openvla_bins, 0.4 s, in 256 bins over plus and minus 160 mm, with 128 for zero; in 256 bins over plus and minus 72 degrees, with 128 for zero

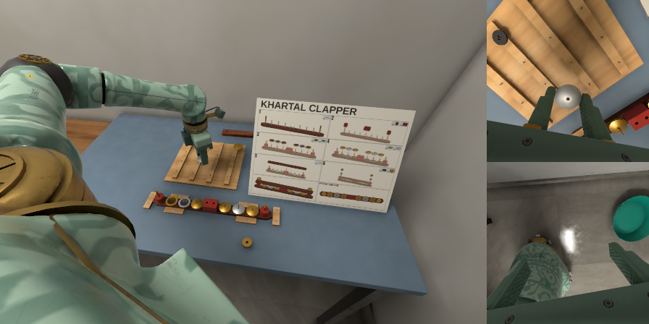R 353 749 160, -1 70 71, 1 71 -70, 110. L -135 -17 716, 0 68 73, 47 65 -60, 35. Base. Head 43 46. Camera 1401, 0 -70 -72

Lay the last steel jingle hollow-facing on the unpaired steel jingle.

128 128 128 128 128 128 255 112 158 94 128 147 148 0 128 128 128 128 128
